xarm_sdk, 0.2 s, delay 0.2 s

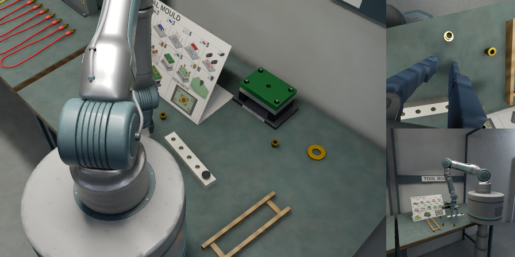R 240 236 58, -12 14 -98, 50 86 6, 27. Base. Camera -178 -449 1156, 43 44 -79, 71 -70 0
arm.set_servo_cartesian([240.1, 236.0, 57.6, 176.5, -9.9, 150.6])
arm.set_gripper_position(251)
base.move(0.0, 0.0, 0.0)

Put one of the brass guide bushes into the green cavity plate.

arm.set_servo_cartesian([197.4, 251.5, 50.5, 169.7, -22.5, 161.1])
arm.set_gripper_position(274)
base.move(0.0, 0.1, 0.0)
